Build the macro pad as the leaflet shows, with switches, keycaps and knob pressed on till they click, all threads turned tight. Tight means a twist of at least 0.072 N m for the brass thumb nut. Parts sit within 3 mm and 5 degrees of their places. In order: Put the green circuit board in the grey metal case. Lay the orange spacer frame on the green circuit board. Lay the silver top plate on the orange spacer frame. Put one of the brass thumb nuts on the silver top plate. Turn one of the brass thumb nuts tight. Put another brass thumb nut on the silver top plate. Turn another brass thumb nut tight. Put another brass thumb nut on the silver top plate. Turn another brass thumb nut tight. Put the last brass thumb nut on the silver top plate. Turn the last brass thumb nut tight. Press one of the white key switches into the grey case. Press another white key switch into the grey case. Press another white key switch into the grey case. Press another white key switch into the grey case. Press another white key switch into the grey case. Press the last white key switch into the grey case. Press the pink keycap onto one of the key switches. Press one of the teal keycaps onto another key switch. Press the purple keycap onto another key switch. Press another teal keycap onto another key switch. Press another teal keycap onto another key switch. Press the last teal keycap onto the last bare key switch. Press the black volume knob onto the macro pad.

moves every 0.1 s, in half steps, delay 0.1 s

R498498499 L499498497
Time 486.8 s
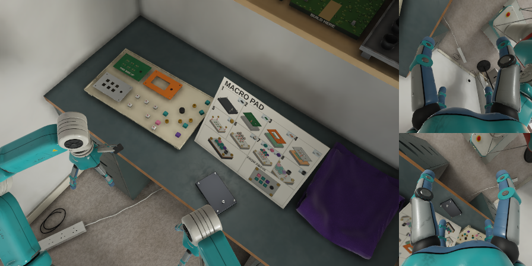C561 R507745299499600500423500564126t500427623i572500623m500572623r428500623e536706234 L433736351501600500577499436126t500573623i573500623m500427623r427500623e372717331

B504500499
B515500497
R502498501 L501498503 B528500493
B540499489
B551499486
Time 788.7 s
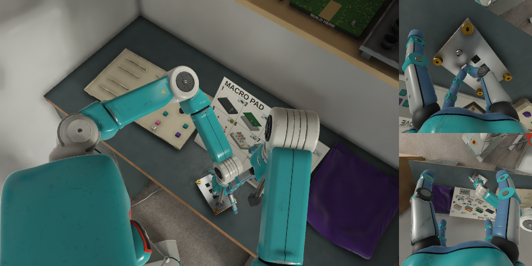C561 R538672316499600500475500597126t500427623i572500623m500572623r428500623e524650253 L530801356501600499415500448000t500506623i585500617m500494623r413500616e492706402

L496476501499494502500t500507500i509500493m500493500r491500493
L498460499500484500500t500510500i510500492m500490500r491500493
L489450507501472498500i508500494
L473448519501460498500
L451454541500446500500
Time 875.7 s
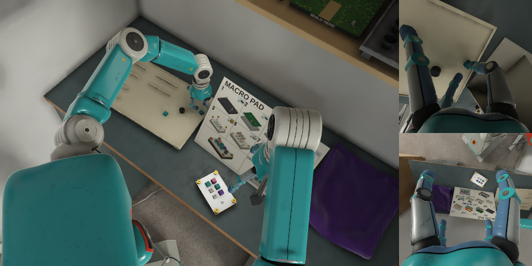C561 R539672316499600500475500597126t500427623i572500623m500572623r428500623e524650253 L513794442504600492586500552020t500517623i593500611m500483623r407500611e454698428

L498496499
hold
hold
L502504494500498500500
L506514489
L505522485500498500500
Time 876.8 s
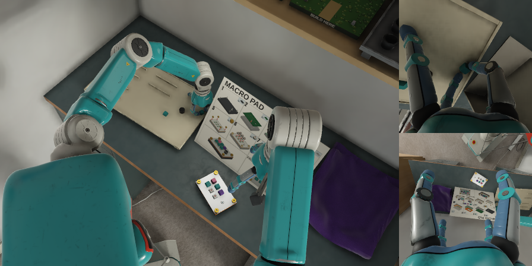C561 R539672316499600500475500597126t500427623i572500623m500572623r428500623e524650253 L515800440504600492584500554020t500517623i593500611m500483623r407500611e457702427

hold
Lt500496500m500504500
hold
Lt500496500m500505500
Lt500496500m500505500
Lm500501500
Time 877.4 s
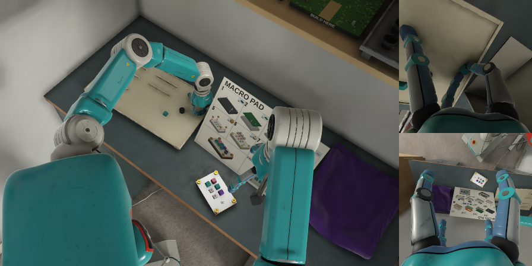C561 R539672316499600500475500597126t500427623i572500623m500572623r428500623e524650253 L514800440504600492584500554013t500513623i593500611m500486623r407500611e457702427

Lt500496498i503500498m500506497r498500498
Lt500493495i500500499m500513492r501500500
Lt500490493i497500502m500517489r503500503
L498496499t500490494i495500504m500516491r504500503
L498488499i495500504r504500503
L497480503i495500504r504500503
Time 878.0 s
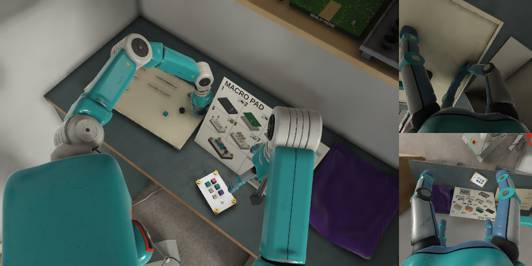C561 R539672316499600500475500597126t500427623i572500623m500572623r428500623e524650253 L514800440504600492584500554010t500512622i591500612m500489622r410500614e457702427

L492476512i494500504r505500503
L488476517i494500504r503500502
L488480519i494500504r502500501
L488486517i495500503r503500502
L491492510
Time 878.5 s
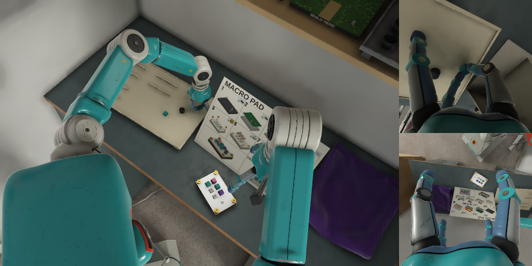C561 R539672316499600500475500597126t500427623i572500623m500572623r428500623e524650253 L512796443504600492584500554010t500512622i583500618m500489622r416500618e454699428

hold
hold
Li498500501
hold
hold
L500498500
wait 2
L498498499
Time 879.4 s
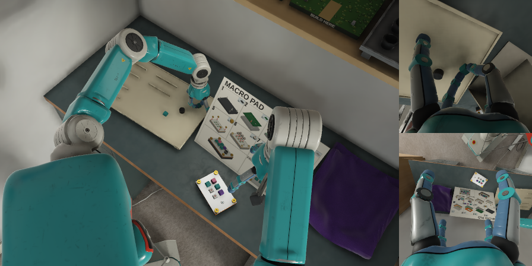C561 R539672316499600500475500597126t500427623i572500623m500572623r428500623e524650253 L511795444504600492584500554010t500512622i579500621m500489622r418500620e454699428

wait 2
L493486502
L483476507
L467476519
L452484525
L449492522
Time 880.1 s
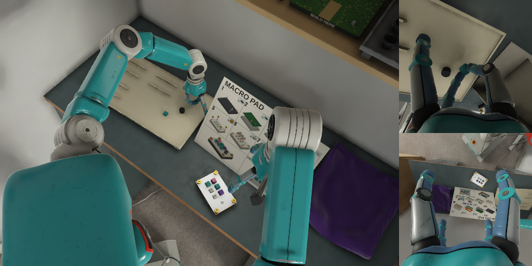C561 R539672316499600500475500597126t500427623i572500623m500572623r428500623e524650253 L507792447504600493585500553010t500512622i579500621m500489622r418500620e450696429

L449496509500502500500
L437496480500516500500
L421496452500530500500
L424496434500536500500
L435498427500536500500
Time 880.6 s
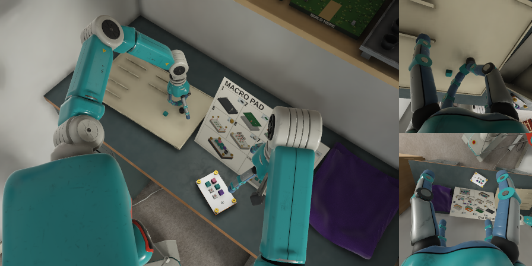C561 R539672316499600500475500597126t500427623i572500623m500572623r428500623e524650253 L490791442503600492591500541010t500512622i579500621m500489622r418500620e438690431

L453498431498532499500
L464498436498528499500
L469498425500532500500e492484498
L478498409500538500500
L498496392498544499500
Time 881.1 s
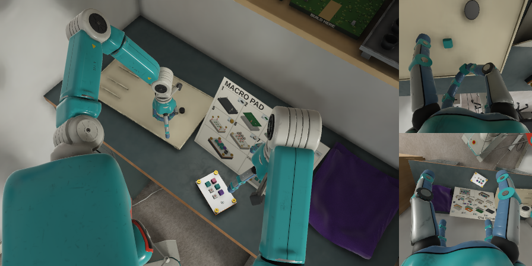C561 R539672316499600500475500597126t500427623i572500623m500572623r428500623e524650253 L479791423501600492599500511010t500512622i579500621m500489622r418500620e430684431

L518498382497546501500
L542498381500548500500
L558498388500550500500
L572498393498550499500
L580498399498548499500e613540475
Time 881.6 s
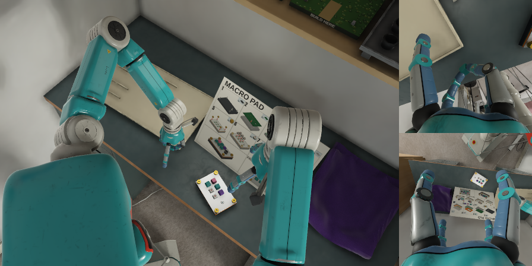C561 R539672316499600500475500597126t500427623i572500623m500572623r428500623e524650253 L488791392497600491594500467010t500512622i579500621m500489622r418500620e442690431

L585498405500548500500
L588496406500550500500
L588496406500550500500
L586498408500548500500
L582504413500546500500
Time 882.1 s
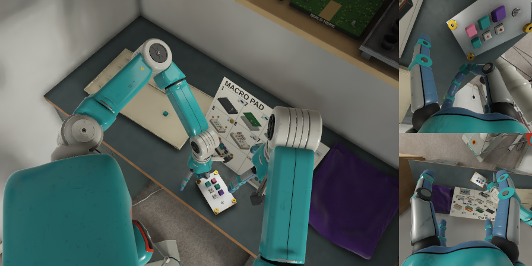C561 R539672316499600500475500597126t500427623i572500623m500572623r428500623e524650253 L511791367493600493570500428010t500512622i579500621m500489622r418500620e472700421

L572510424498540499500e579520429
L548516448498524499500e553518445
L523520474
L507514492501500498500
hold
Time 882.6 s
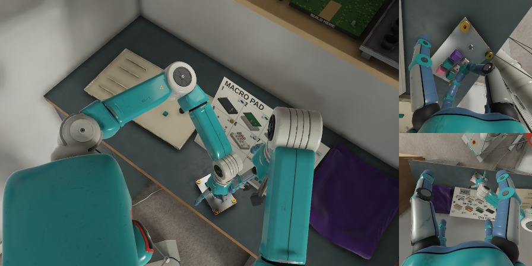C561 R539672316499600500475500597126t500427623i572500623m500572623r428500623e524650253 L525795352492600495551500414010t500512622i579500621m500489622r418500620e490706405

hold
hold
L497498501
hold
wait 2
L496508499500502500500
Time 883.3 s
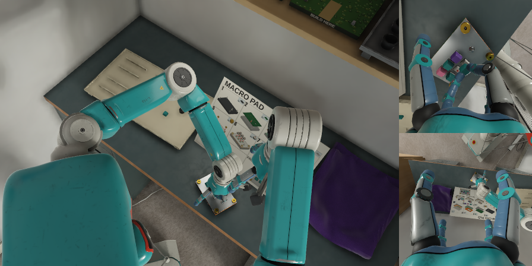C561 R539672316499600500475500597126t500427623i572500623m500572623r428500623e524650253 L525796353492600495551499414010t500512622i579500621m500489622r418500620e490706405

L494518500497504501500
L496518501t500489495i499500500m500514493r499500499
L498512499
L498506499
Lt500489494i498500501m500514492r502500501
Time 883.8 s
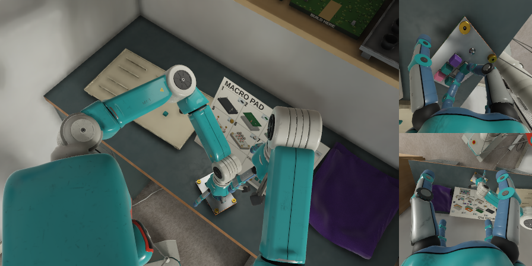C561 R539672316499600500475500597126t500427623i572500623m500572623r428500623e524650253 L525799353492599494550499413010t500512623i578500621m500489623r418500619e490709405

hold
hold
L498508499t500488493m500516491r503500501
L498514499m500517490
L496520501t500488493r502500501
L496526501r503500501
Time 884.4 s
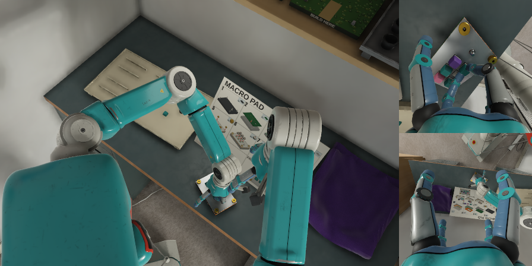C561 R539672316499600500475500597126t500427623i572500623m500572623r428500623e524650253 L525800352492599494550499413010t500511622i576500622m500488622r422500621e490710404

L496524501m500519489
hold
hold
L495514503
hold
L495514503500500500500
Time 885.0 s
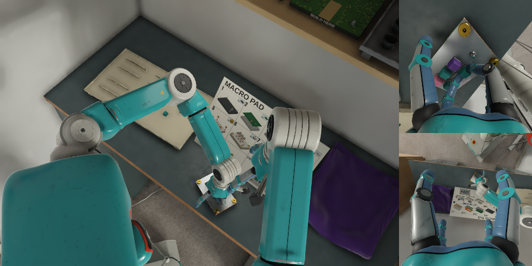C561 R539672316499600500475500597126t500427623i572500623m500572623r428500623e524650253 L525802352492600494550499413011t500512622i576500622m500488622r425500622e490711404

hold
Lt500490495m500516493
L495508503t500496498m500506497
L495500503t500501500m500499500
L496496501t500502500m500498500
L497490501m500498500
L497486501
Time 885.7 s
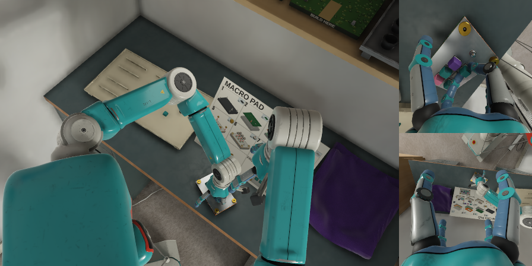C561 R539672316499600500475500597126t500427623i572500623m500572623r428500623e524650253 L525801352492600494550499413015t500515623i576500622m500486622r425500622e490710404

L498482499
L498480499t500499499
L498478499
L498472499500498500500t500501500i510500495m500499501r490500495
L497466501500496500500t500502501i514500492m500498501r486500492
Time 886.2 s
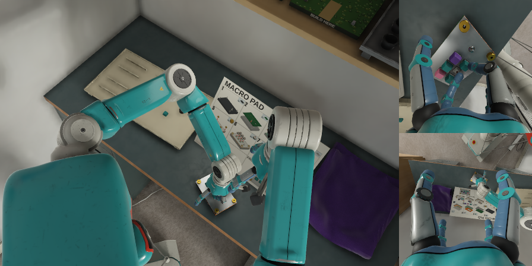C561 R539672316499600500475500597126t500427623i572500623m500572623r428500623e524650253 L524797353492600494550499413016t500515622i576500622m500485622r425500622e490708405

L485460514501494498500i514500491r488500493
L467456531501492498500i511500492m500498501r489500493
L442468557503488499500t500501500i508500493r492500494
L423482576503486499500i506500495r493500495
L412492587503484497500
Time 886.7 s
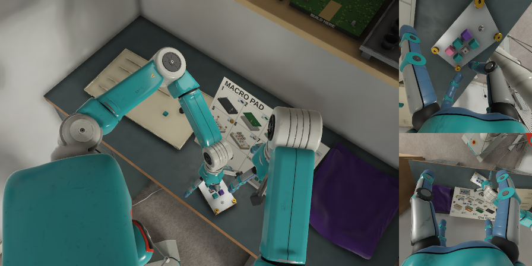C561 R539672316499600500475500597126t500427623i572500623m500572623r428500623e524650253 L516788362494600495557499418020t500517623i593500611m500483623r407500611e482701413

L409496589503484497500r497500497e404466558
L409498589503484499500r497500497
L414498592503484499500
L417498597503484499500r497500497
L422498599503484499500
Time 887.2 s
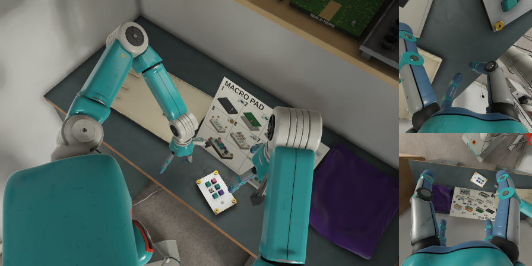C561 R539672316499600500475500597126t500427623i572500623m500572623r428500623e524650253 L492788386497600496569499427021t500517623i596500608m500483623r406500611e455692428

L433498607503484499500
L445496613503484499500
L464496619503484499500
L480498622503484499500
L493502615503486499500
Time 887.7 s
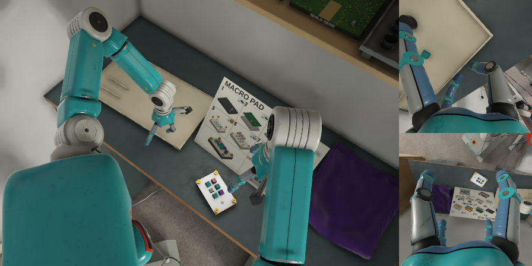C561 R539672316499600500475500597126t500427623i572500623m500572623r428500623e524650253 L478788416499600498579500438021t500517623i596500608m500483623r406500611e431682431

L498504606503486499500
L503510576503490499500e510504501
L501514542
L501510517
hold
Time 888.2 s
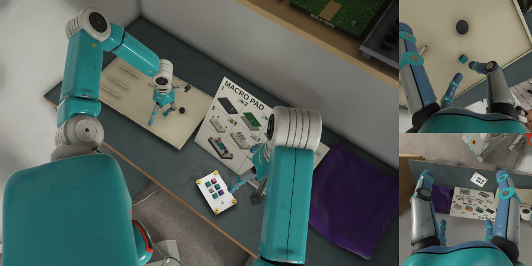C561 R539672316499600500475500597126t500427623i572500623m500572623r428500623e524650253 L478790437500600500584500445021t500517623i596500608m500483623r406500611e430682431

L498498499
hold
hold
L500510500
L499522502
L499534502
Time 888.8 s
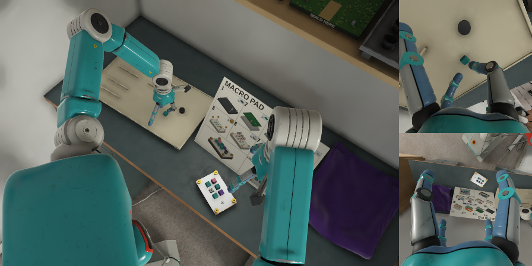C561 R539672316499600500475500597126t500427623i572500623m500572623r428500623e524650253 L478793437500600500584500445021t500517623i596500608m500483623r406500611e431683431

L499536502
L498530499
L500520500
L500510500
hold
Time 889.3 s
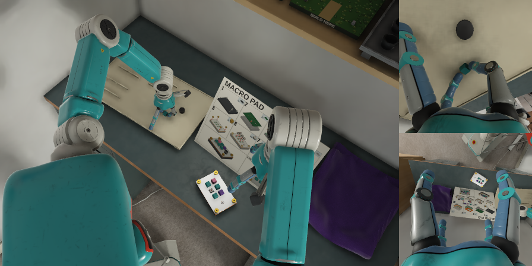C561 R539672316499600500475500597126t500427623i572500623m500572623r428500623e524650253 L478801438500600500584500445021t500517623i596500608m500483623r406500611e435689431

L498498499
Lt500496500m500504500r497500498
Lt500495500m500505500
Lm500505500
Lt500495500m500505500
Lt500498499m500504498
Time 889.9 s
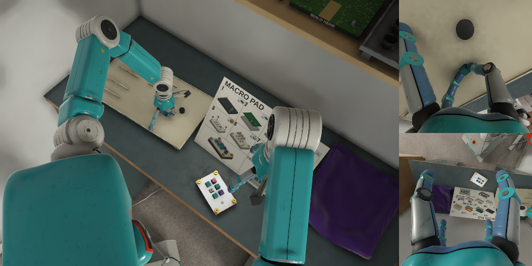C561 R539672316499600500475500597126t500427623i572500623m500572623r428500623e524650253 L478801438500600500584500445014t500513623i596500608m500486624r404500609e435689431

Lt500494497i497500502m500510495r502500502
Lt500490494i495500504m500516490r505500504
Lt500489493i495500504m500516490
L500496500t500488494i495500504m500516491r505500504
L500488500i495500504r505500504
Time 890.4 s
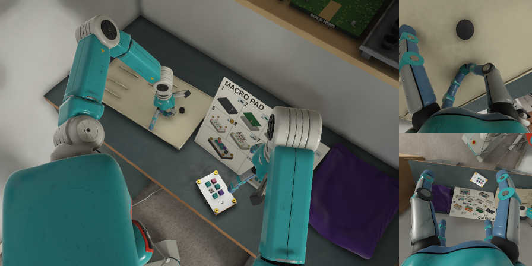C561 R539672316499600500475500597126t500427623i572500623m500572623r428500623e524650253 L478801438500600500584500445010t500512623i592500612m500488622r408500612e435689431

L500478500t500489494i494500504r505500504
L498474499i494500504r506500504
L498474499i494500504r506500504
L498484499i494500503r505500503
Li494500503r505500503
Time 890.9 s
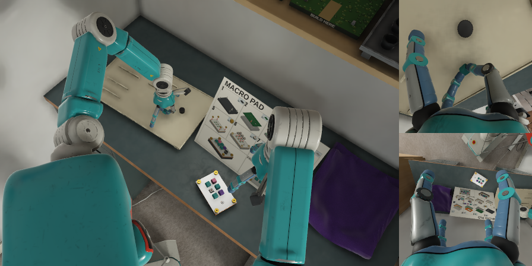C561 R539672316499600500475500597126t500427623i572500623m500572623r428500623e524650253 L478796438500600500584500445010t500512623i584500617m500488623r415500617e433686431

Li494500503
hold
L499496497i496500502r502500501
L499486491500496500500
L498476479501488498500
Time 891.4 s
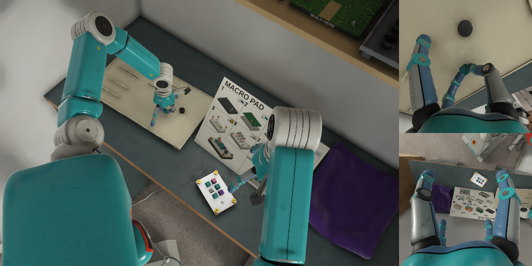C561 R539672316499600500475500597126t500427623i572500623m500572623r428500623e524650253 L478796438500600500584500445010t500512623i577500621m500488623r420500620e432686431

L497474444501478498500
L497480409499470497500r502500501
L500488387499464497500
L508494377499458496500
L524498378497456495500e544524501
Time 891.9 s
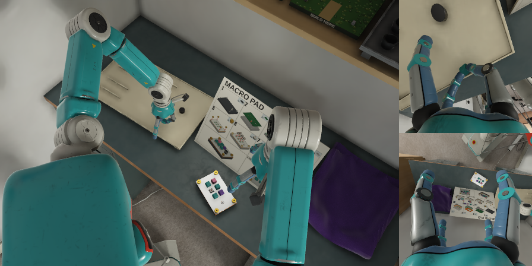C561 R539672316499600500475500597126t500427623i572500623m500572623r428500623e524650253 L478791420502600500593498464010t500512623i576500622m500488623r422500621e430683431

L542500381497456495500e565532502
L558498388499456496500
L569498394499456496500
L580498399499456496500
L585498405499458496500e602552469
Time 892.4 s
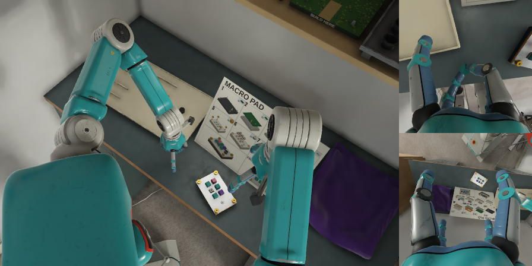C561 R539672316499600500475500597126t500427623i572500623m500572623r428500623e525650253 L491791389506600500600494503010t500512623i576500622m500488623r422500621e447693430

L590498409499458496500e606546458
L592498409501456496500
L585504416501458496500
L572512426501464496500
L547518452501478496500
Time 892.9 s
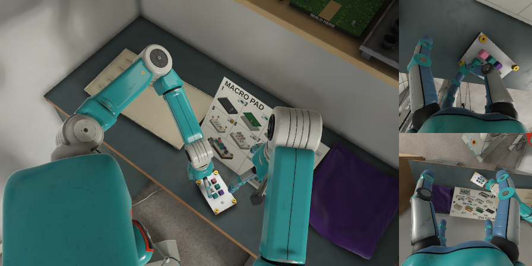C561 R539672316499600500475500597126t500427623i572500623m500572623r428500623e524650253 L514792365508600503591491541010t500512623i576500622m500488623r422500621e474707418

L523520474
L507514492
L501504498498500499500
hold
hold
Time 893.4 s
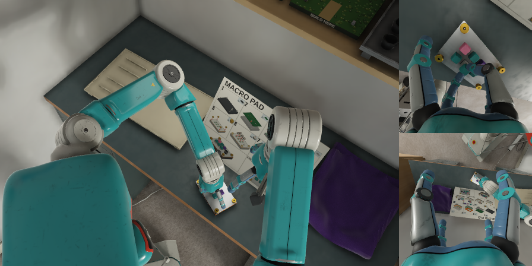C561 R539672316499600500475500597126t500427623i572500623m500572623r428500623e524650253 L521796358509600504586490549010t500512623i576500622m500488623r422500621e481713412

hold
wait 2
L499506497502500501500
L499516496
L499518497
L498512499
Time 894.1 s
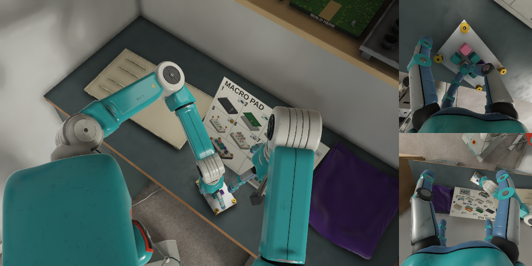C561 R539672316499600500475500597126t500427623i572500623m500572623r428500623e524650253 L521798357509600504586490549010t500512623i576500622m500488623r422500621e481714411

hold
L498500499
hold
hold
Lt500494497m500508496
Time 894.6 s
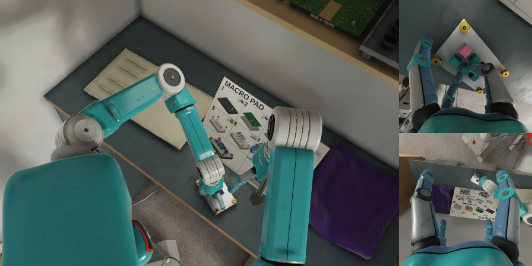C561 R539672316499600500475500597126t500427623i572500623m500572623r428500623e524650253 L522800357509600504586490549010t500512623i576500622m500489623r422500621e481715411

Lt500499500m500501500
Lt500502500m500499500
Lt500503500m500497500
hold
hold
Lt500503501
